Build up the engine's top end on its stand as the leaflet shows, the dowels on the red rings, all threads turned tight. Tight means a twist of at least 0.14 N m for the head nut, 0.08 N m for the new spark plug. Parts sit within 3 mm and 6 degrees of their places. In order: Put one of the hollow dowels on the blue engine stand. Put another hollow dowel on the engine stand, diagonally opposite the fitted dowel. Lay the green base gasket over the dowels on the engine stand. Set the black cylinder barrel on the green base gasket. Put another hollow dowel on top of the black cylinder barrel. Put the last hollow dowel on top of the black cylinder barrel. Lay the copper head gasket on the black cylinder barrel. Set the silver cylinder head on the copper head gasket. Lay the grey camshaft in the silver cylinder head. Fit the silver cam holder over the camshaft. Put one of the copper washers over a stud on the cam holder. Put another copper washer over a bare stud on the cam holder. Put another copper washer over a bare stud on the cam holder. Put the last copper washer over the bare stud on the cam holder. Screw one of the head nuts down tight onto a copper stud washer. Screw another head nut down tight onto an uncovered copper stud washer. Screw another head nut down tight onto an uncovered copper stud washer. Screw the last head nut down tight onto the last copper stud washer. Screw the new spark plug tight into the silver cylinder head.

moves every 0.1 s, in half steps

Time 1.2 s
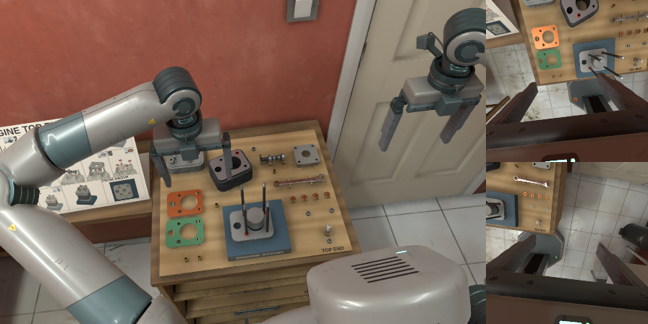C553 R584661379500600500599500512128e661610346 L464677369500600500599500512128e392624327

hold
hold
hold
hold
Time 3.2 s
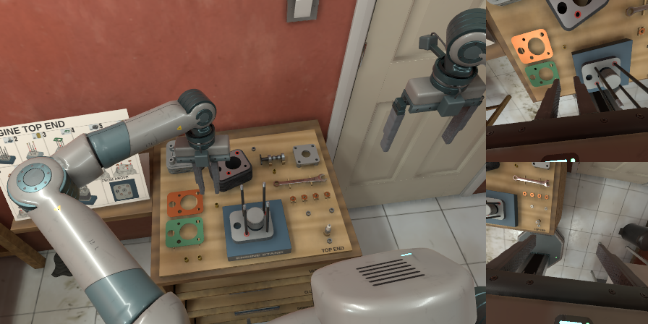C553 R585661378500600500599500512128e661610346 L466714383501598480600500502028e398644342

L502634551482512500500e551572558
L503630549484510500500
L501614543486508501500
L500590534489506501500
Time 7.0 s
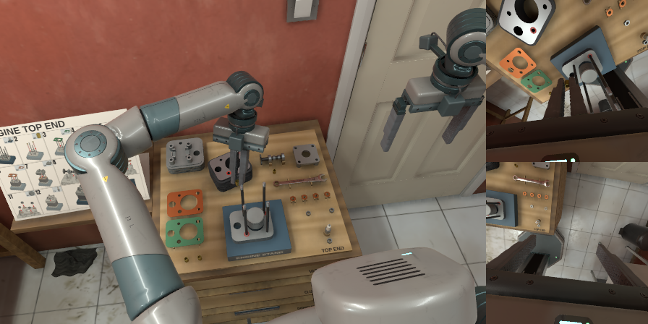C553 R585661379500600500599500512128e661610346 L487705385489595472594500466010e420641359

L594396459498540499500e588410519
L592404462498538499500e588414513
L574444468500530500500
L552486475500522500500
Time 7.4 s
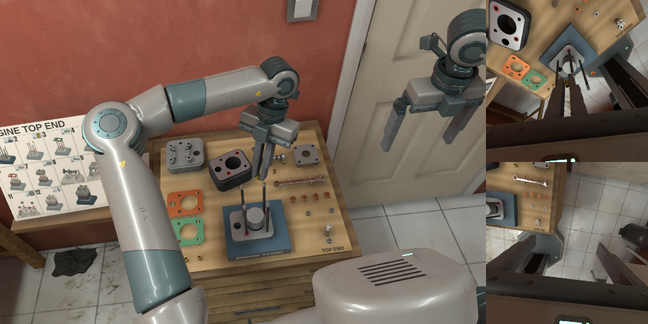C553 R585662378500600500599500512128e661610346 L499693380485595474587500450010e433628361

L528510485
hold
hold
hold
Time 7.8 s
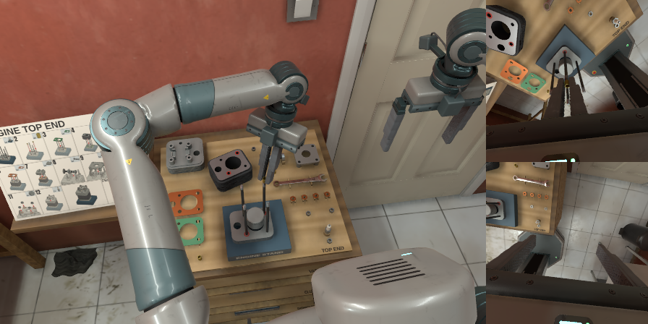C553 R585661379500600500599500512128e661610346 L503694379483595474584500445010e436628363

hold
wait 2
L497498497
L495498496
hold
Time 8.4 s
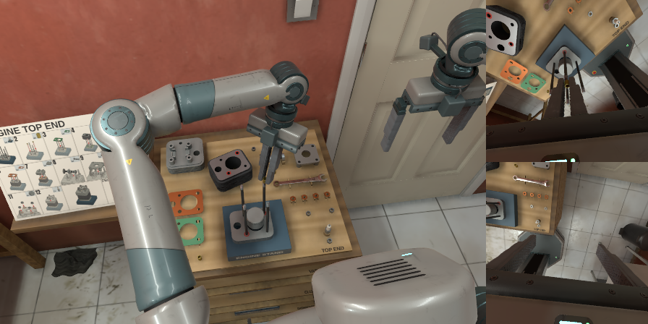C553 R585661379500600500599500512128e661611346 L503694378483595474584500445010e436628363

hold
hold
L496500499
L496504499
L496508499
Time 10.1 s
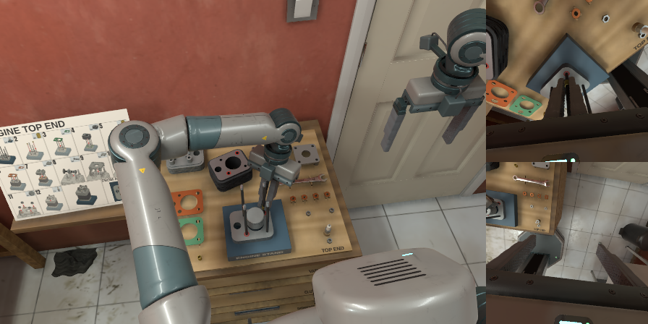C553 R585661379500600500599500512128e661611346 L502730378483595474584500445010e435648367

L497556497
L497532497
hold
hold
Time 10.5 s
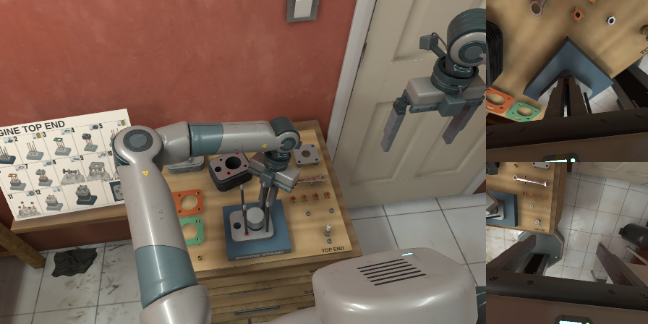C553 R585661379500600500599500512128e661610346 L502736378483595474584500445010e435653368

hold
hold
L497498497500500500514
hold
hold
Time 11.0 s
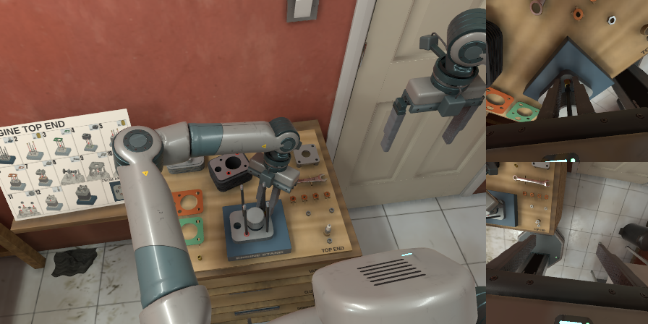C553 R585661379500600500599500512128e661610346 L502736378483595474584500445024e435653368

hold
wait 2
L500494497
L500476497
L500452497e503466497
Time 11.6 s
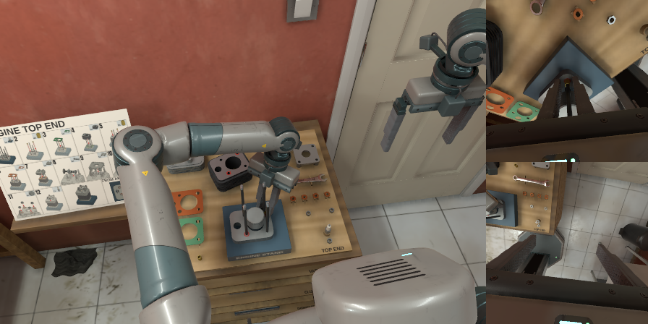C553 R585661379500600500599500512128e661611346 L502735378483595474584500445024e435652368

L498416499
L498386499
L498366499
L498356496
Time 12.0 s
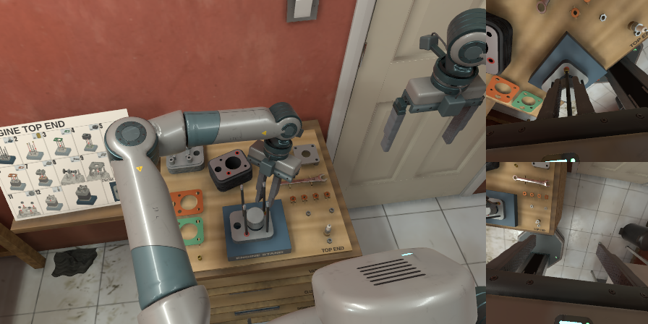C553 R585661379500600500599500512128e661610346 L502723379483595475584500445024e435643366

L498352496e503418481
L495352493500494500504e499416476
L479360485500476500500e479420466
L459374471500454500500e449430452
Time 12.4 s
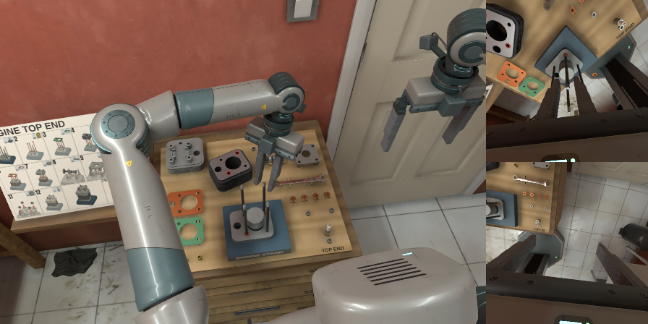C553 R585662379500600500599500512128e661610346 L502698378484595474585500448028e434630363

L433404455499426502500e410446436
L415438442498404499500e379462417
L403476435498390499500
L400510432498384499500
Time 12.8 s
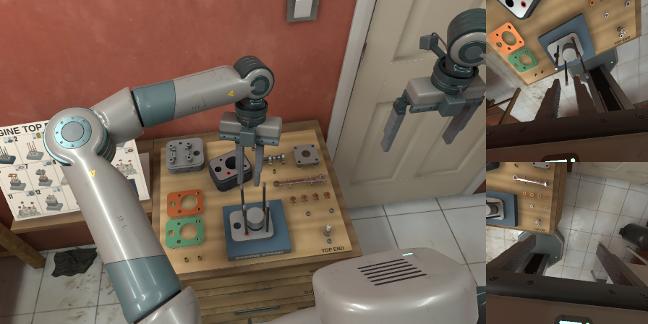C553 R585661379500600500599500512128e661610346 L491687371497595470599500489028e418622351

L403544435497386500500e352526390
L411570441497392500500e362542390
L419592448497402500500e380552397
L428606455500412500500e395562404
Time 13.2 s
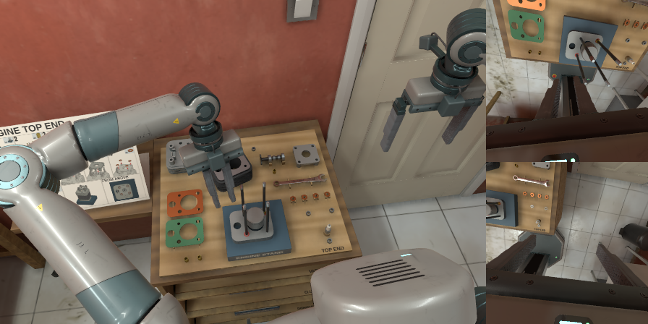C553 R585661378500600500599500512128e661610346 L476695362514595473589500546028e396627334

L434616460500422500500e410568412
L440622463500428500500e420570415
L441626464500432500500e430574418
L443626465500432500500e437576419
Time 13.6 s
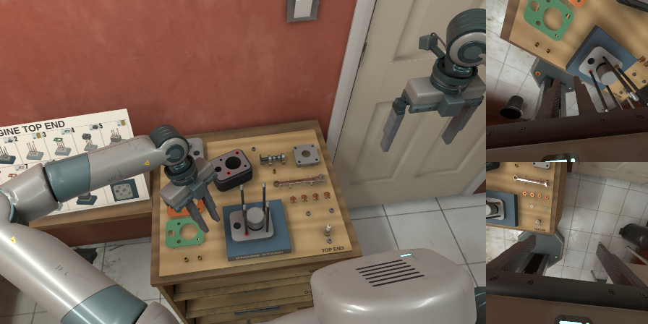C553 R585661378500600500599500512128e661611346 L467714356524595481563500578028e382638320

L443626465500434500500e441574414
L446620468500438500500e449568418
L453604472500446500500
L464580478500458500500
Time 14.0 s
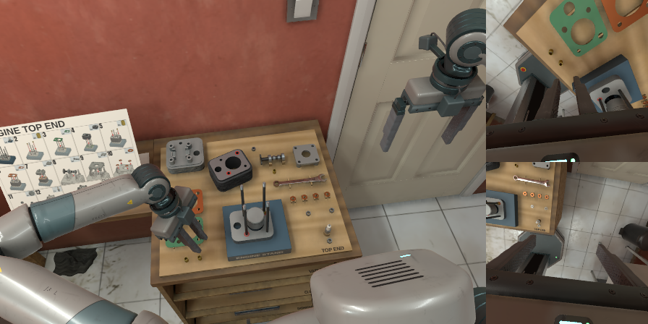C553 R584661378500600500599500512128e661611346 L458733351529595489534500594028e374649307

L476550485502472501500
hold
hold
hold
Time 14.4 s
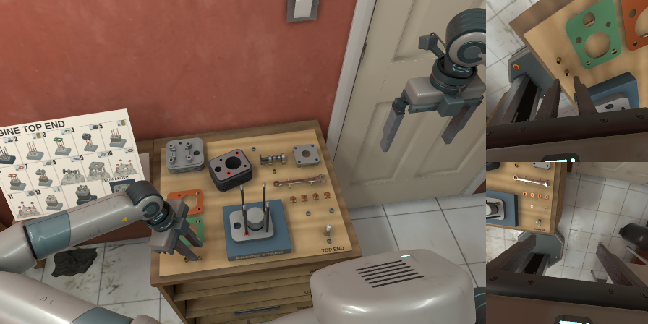C553 R584661378500600500599500512128e661611346 L455739350530595493522500598028e372652302

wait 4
L503498500
hold
hold
hold
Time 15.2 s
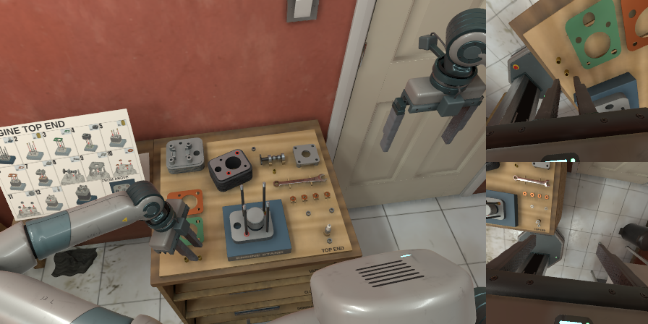C553 R584661378500600500599500512128e661611346 L455739350530595493522500598028e372652302

hold
L501514498
L501528498
L501546498
L503554500
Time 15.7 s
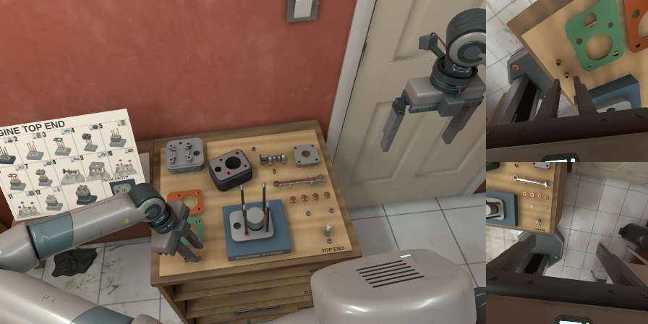C553 R585661378500600500599500512128e661611346 L455743350530595493522500598028e372654303

L503550500
L501538498
L501522498
L501510498500500500500
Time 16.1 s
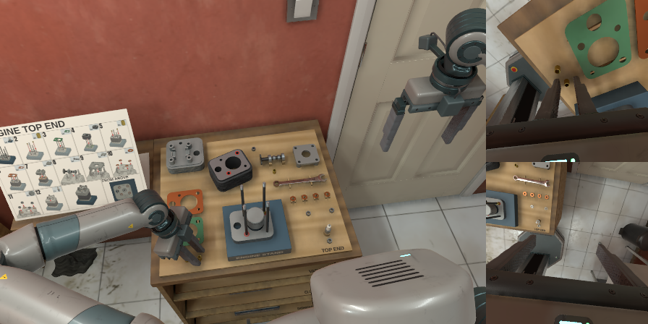C553 R584661379500600500599500512128e661611346 L455750350530595493522500598028e372657305

hold
L501500498500500500479
hold
hold
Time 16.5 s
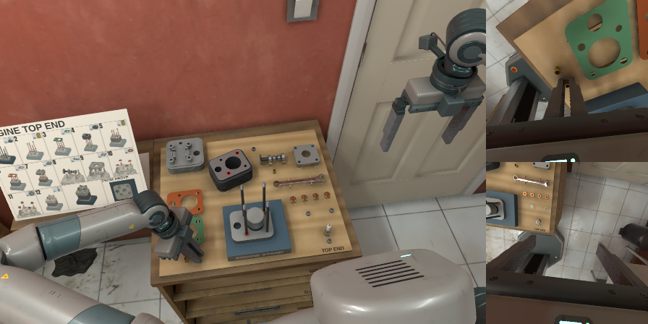C553 R585661378500600500599500512128e661611346 L456750350530595493522500598010e372657306

hold
L501494498
L503474500500498500497e502484501
L507448501500494500497e501472498
L523414506500484500500
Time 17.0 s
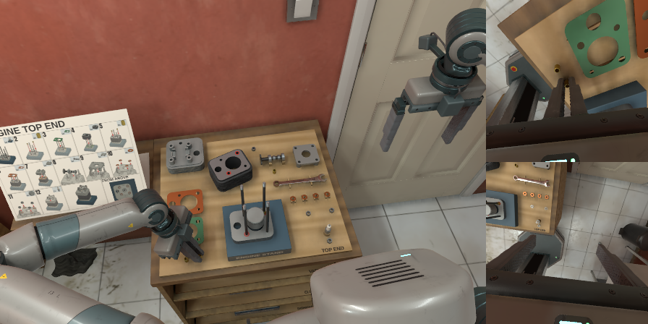C553 R584661379500600500599500512128e661610346 L456748350530595493521500598010e372655305

L541386511500472500500
L555368515500462500500
L561360517500458500500e519432521
L564358517498456499500e524424525
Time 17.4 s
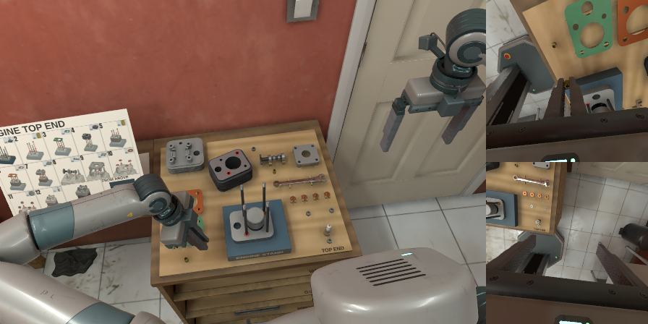C553 R585661378500600500599500512128e661610346 L463729353530595499504500600010e374647306

L566358518498454499500e529414527
L566358518498452499500e535412529
L567362520500452500500e540410533
L568374518500450500500e547406534
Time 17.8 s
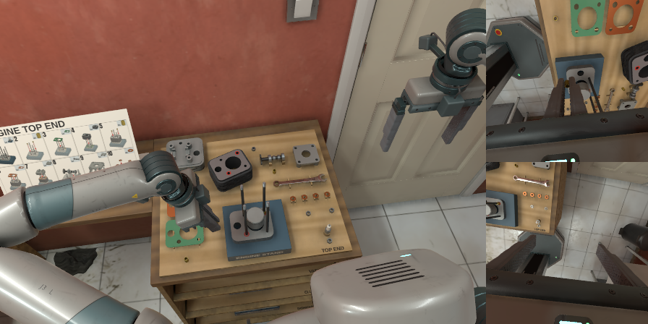C553 R585661378500600500599500512128e661611346 L472708356530595506479500598010e379634311

L570390519501450498500e551408535
L570418519501450498500e558414540
L567446520501450498500e558426543
L560480519500456500500e557442547
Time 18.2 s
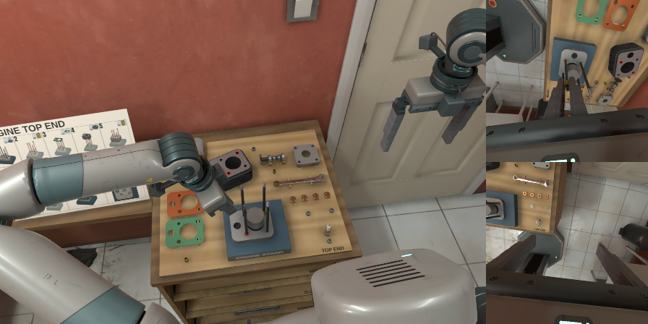C553 R585661378500600500599500512128e661610346 L483694359527595514454500589010e387620317

L550502515501462498500e551460545
L532512508e536478532
L517508504501486498500
hold
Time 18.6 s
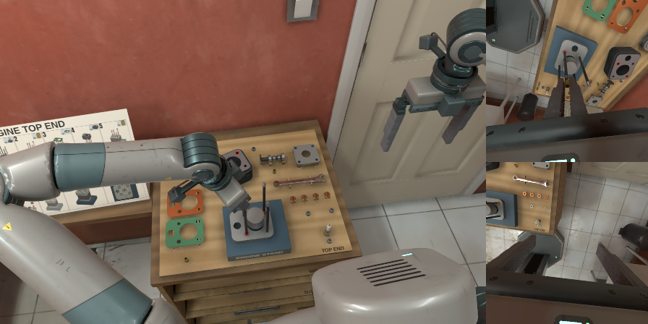C553 R585661379500600500599500512128e661610346 L489694362525595518441500580010e393615322

hold
hold
hold
L500502497
L500506497
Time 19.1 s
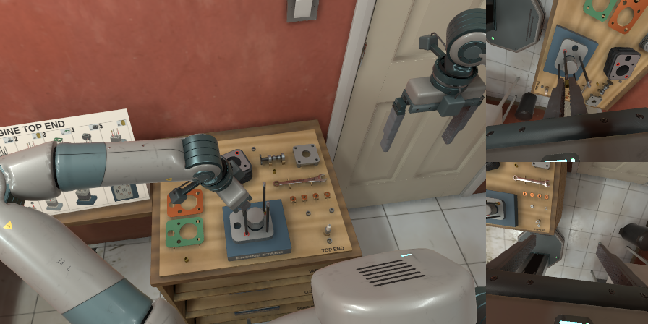C553 R585661378500600500599500512128e661610346 L489694362525595519440500580010e394614322

L500510497
L500514497
L501528498
L501546498
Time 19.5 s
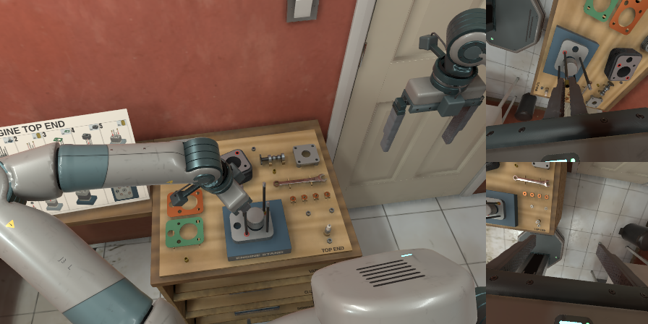C553 R585661378500600500599500512128e661610346 L489697362525595519440500580010e394615323

L500570497
L500588497e502544535
L500600497e507550542
L500604497500500500500e508554543
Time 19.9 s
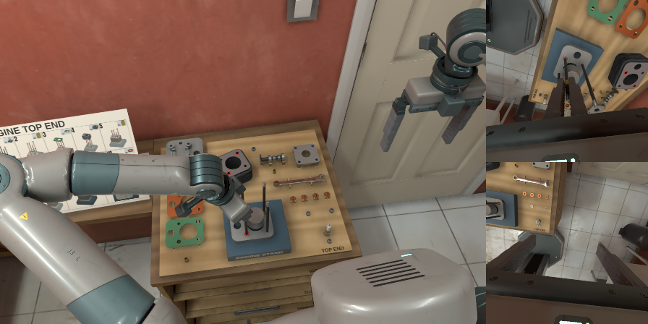C553 R585661378500600500599500512128e661610346 L489711362525595519440500580010e394621328

L500606497
L500606497
L500602497
L500594497e509568536
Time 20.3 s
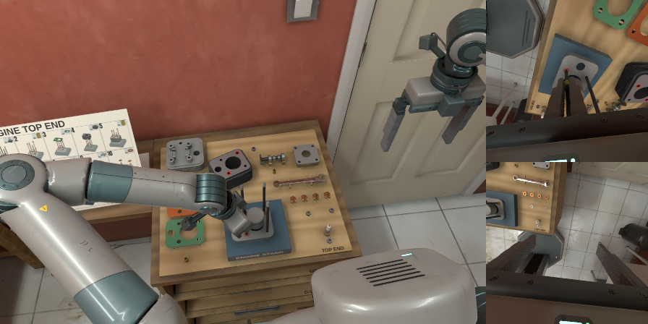C553 R585661379500600500599500512128e661610346 L489727362525595518440500580010e395631335

L500576497
L500554497
L500532497
hold
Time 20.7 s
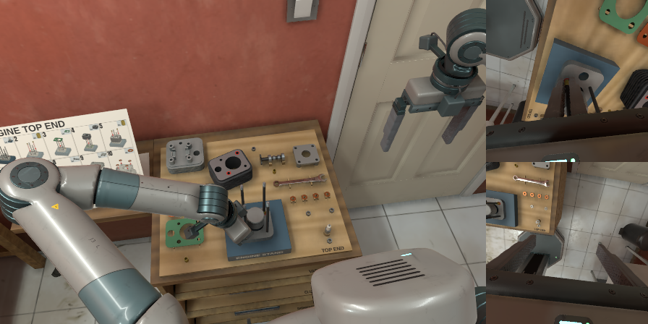C553 R585661379500600500599500512128e661610346 L489735362525595519440500580010e395639338

hold
hold
hold
L500498497500500500514
hold
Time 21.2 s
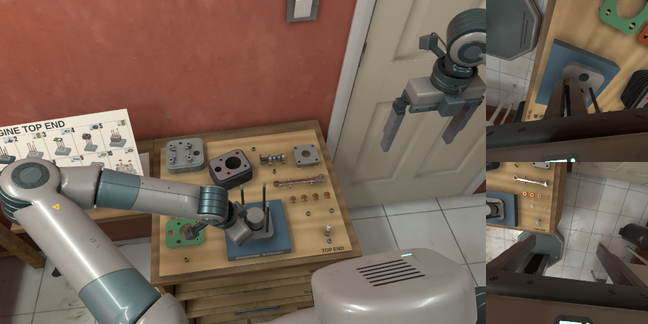C553 R585661378500600500599500512128e661610346 L489736362525595519440500580022e395640338

hold
hold
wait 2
L500494500
L500474500
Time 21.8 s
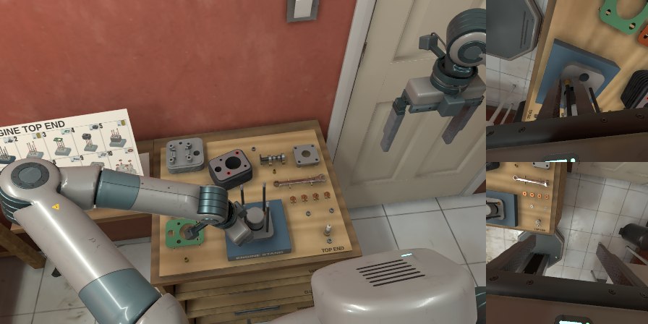C553 R585661378500600500599500512128e661610346 L489736362525595518440500580024e395639338

L500448500
L500410497e499432470
L500378497e499412457
L500356497e498402446
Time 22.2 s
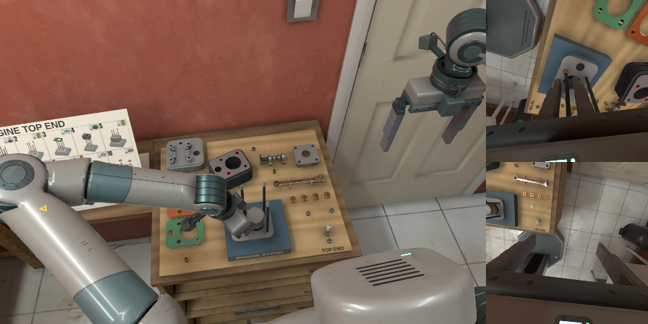C553 R585661379500600500599500512128e661610346 L489723362525595519440500580024e395631334

L497352497500506500540e490418440
L482374503500528500540e468476442
L465404507500554500540e447540451
L447452513498576499540e437598466
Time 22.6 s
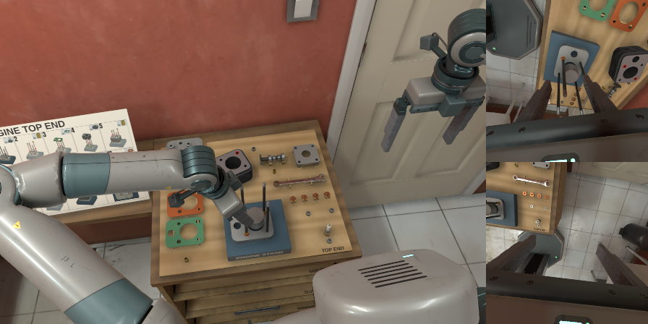C553 R585661378500600500599500512128e661610346 L487705362526595517448499586067e391624325

L432500516498592499540e440630478
L423540517498602499530
L419564519500608500500
L416576519500610500500
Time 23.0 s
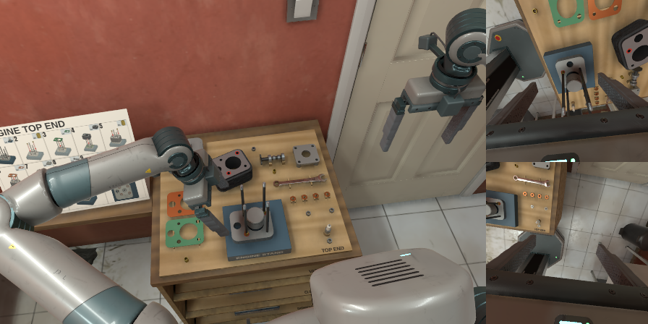C553 R584661379500600500599500512128e661610346 L475709366531595499504500600128e382642322

L414582519500614500500
L410584521500618500500e506558524
L403588523500624500500e514550533
L401590524500626500500e519544537
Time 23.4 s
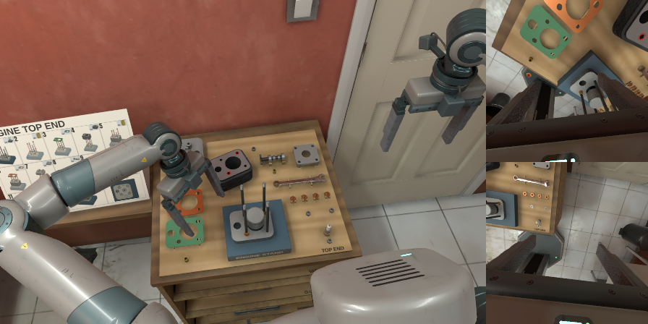C553 R585661378500600500599500512128e661610346 L461722369525595480561500579128e382652324

L399590525500626500500e524542540
L400586526500622500500e523538538
L414574525502604501500
L431558520502584501500
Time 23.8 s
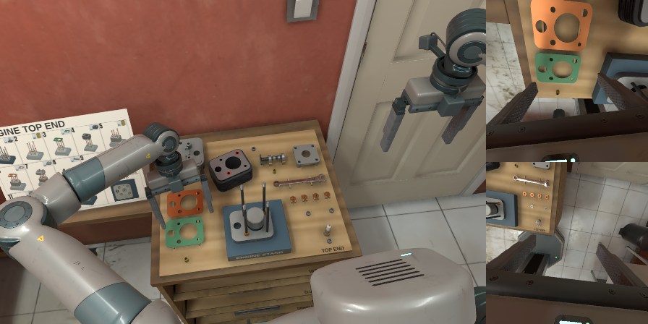C553 R585661379500600500599500512128e661610346 L447735373510595469596500529128e385658329

L456536512502554501500
L476518506502530501500
hold
hold
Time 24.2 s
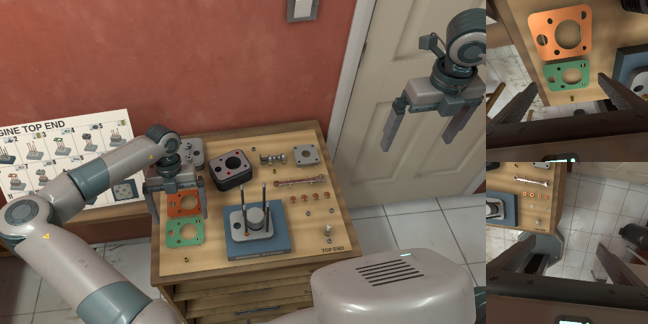C553 R585661378500600500599500512128e661610346 L442738375504595468599500511128e386660331

hold
hold
L501512498
L501528498
L501546498
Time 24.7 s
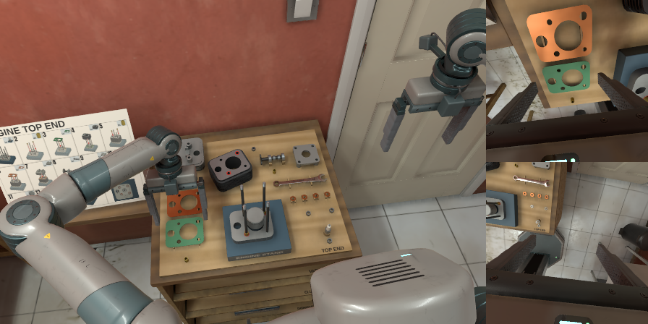C553 R585661378500600500599500512128e661611346 L442741375504595468599500511128e386661331

L501554498
L501550498
L501536498
L501522498
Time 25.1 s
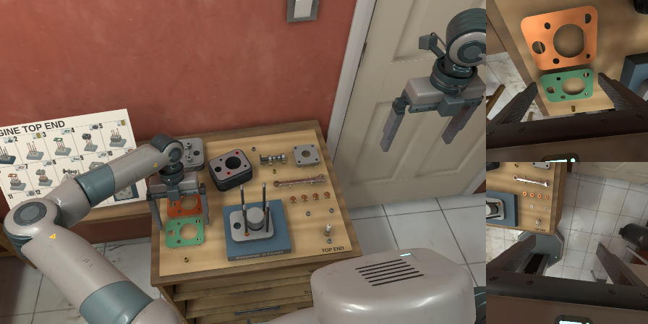C553 R585661379500600500599500512128e661611346 L442748375503595468599500511128e387665332

hold
hold
L501500498500500500479
hold
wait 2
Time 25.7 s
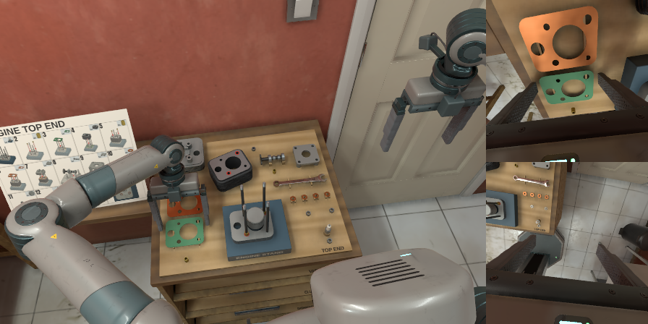C553 R585661378500600500599500512128e661611346 L443749375504595468599500511128e387666332

hold
hold
hold
hold
L498494499502500501494
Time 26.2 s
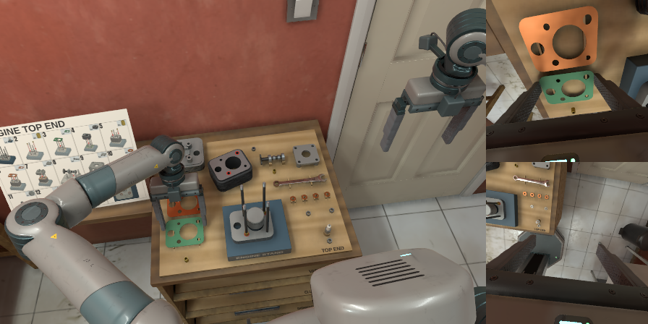C553 R585661378500600500599500512128e661611346 L443749375504595468599500511111e387666332

L501476498
L506452499
Re499502504 L520420498e505460507
L533394499e511450515
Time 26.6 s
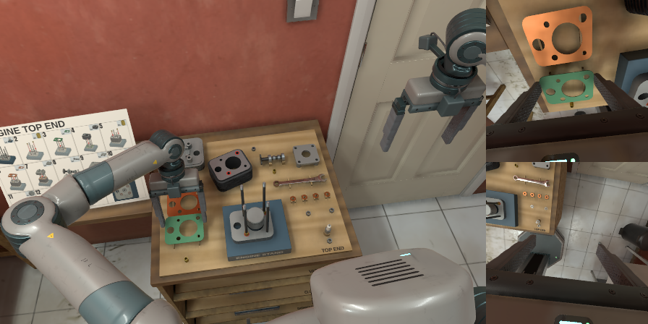C553 R584661378500600500599500512128e661611346 L444742375503595469599500511111e387663332

Re497500503 L544378498e517440520
L552370497e524440525
L555368496e525438523
L555364496e528434523
